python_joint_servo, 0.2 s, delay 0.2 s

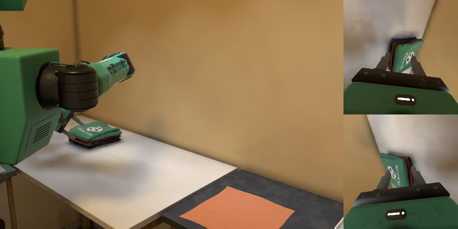R joints 91 -1 -117 97 -127 96 -134, 578 27 113, 63 -38 -68, -58 35 -73, 59. L joints 73 49 -94 110 38 -42 -39, 648 148 113, 62 -38 -69, 59 -35 73, 59. Torso joints 642. Base. Camera -843 -713 631, 94 20 -28, 21 -98 1
right.servo_j([1.592, -0.015, -2.033, 1.694, -2.222, 1.680, -2.345])
right.gripper.move(0.059)
left.servo_j([1.275, 0.855, -1.643, 1.921, 0.659, -0.731, -0.675])
left.gripper.move(0.059)
torso.move(0.642)
base.move(0.000, 0.000, 0.000)

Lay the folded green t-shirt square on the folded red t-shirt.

right.servo_j([1.652, 0.058, -1.925, 1.746, -2.108, 1.671, -2.429])
right.gripper.move(0.071)
left.servo_j([1.423, 0.846, -1.658, 1.928, 0.932, -0.849, -0.801])
left.gripper.move(0.072)
base.move(0.000, 0.000, 0.001)
